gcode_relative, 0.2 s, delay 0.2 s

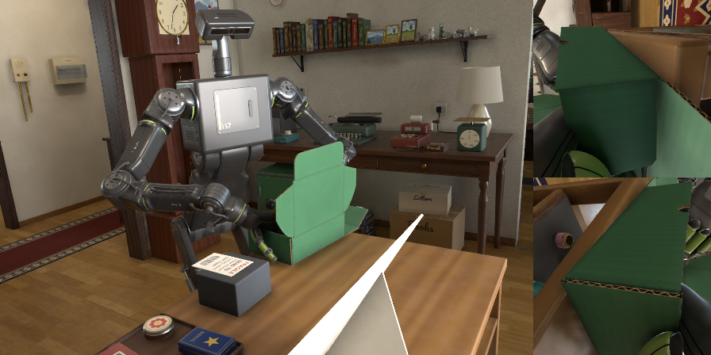R 513 -139 17, 70 11 -70, -20 98 -4, 21, tips 10 10 124, 19 46 121, 6 47 118, -12 46 115, -25 51 105. L 470 62 25, 78 6 -62, -8 100 -1, 0, tips 16 -40 123, 21 -52 125, 5 -50 124, -13 -48 121, -27 -48 109. Base. Camera 1386 -717 490, -82 52 -25, 55 83 -7

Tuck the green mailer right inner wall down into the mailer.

T1 G91 G1 X-0.1 Y1.2 Z13.6 A0.0 B0.0 C0.0 S2.6
T1 M100 (thumb) 3.3 19.7 -3.4
T1 M100 (index) 0.6 0.7 0.5
T1 M100 (middle) -0.5 3.3 2.3
T1 M100 (ring) -0.3 5.7 3.6
T1 M100 (little) -1.5 1.9 2.0
T2 G91 G1 X1.1 Y-0.4 Z1.5 A0.0 B0.0 C0.0 S0.3
T2 M100 (thumb) -1.0 6.0 4.5
T2 M100 (index) 0.1 -3.6 3.3
T2 M100 (middle) -0.9 -2.0 1.6
T2 M100 (ring) -0.1 -1.0 0.5
